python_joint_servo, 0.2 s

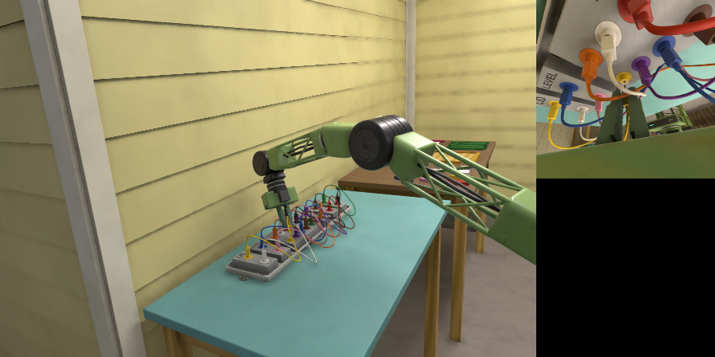R joints 17 62 47 7 99 -166, 996 -261 893, -41 25 -88, -52 -85 0, 11. Torso joints 554. Base. Camera 359 766 1400, 55 -80 -26, -83 -55 -8
arm.servo_j([0.302, 1.090, 0.813, 0.119, 1.723, -2.905])
arm.gripper.move(0.011)
torso.move(0.554)
base.move(0.000, 0.000, 0.000)

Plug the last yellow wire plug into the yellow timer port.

arm.servo_j([0.303, 1.090, 0.819, 0.118, 1.717, -2.906])
arm.gripper.move(0.000)
